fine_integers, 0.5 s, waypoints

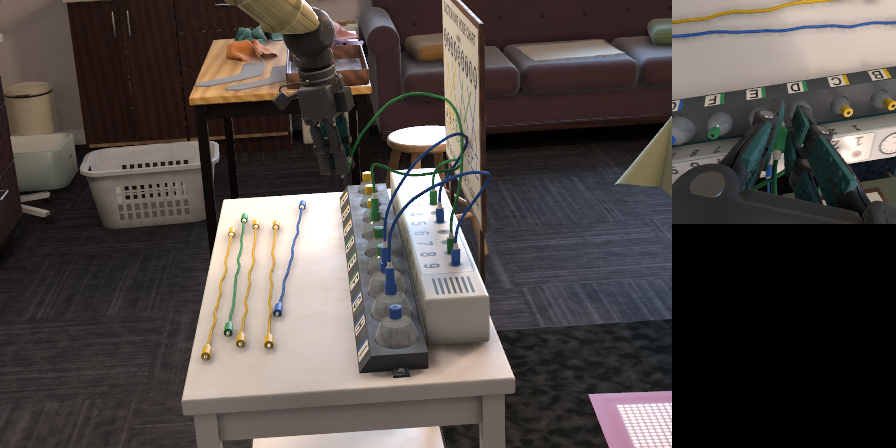R 889 -95 981, 15 1 -99, 67 74 11, 13. Base. Camera 303 -1841 1515, 30 90 -33, 94 -33 -6
88940,-9475,98134,10851,27993,985,1256,0,0,0

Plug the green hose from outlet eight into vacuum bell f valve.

89133,-22248,96449,6724,25436,-1750,697,6,4,-2
